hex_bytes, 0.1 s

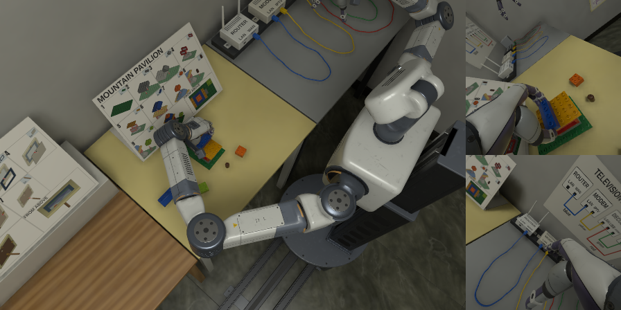R 339 996 958, 0 100 0, -83 0 55, 96, tips 15 -12 123, 21 106 124, 4 106 125, -13 107 122, -28 104 102. L -103 1165 541, 1 100 0, -62 1 -79, 57, tips 17 -9 124, 24 -81 125, 6 -81 125, -11 -43 56, -22 -41 51. Base. Camera 1252, 0 92 39, 100 0 0

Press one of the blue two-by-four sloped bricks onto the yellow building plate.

8008008008008008000008008008008008008008008008008008008008008008007FF7FF8088008008008E3800800800800800800800800800800800800800800800800800800
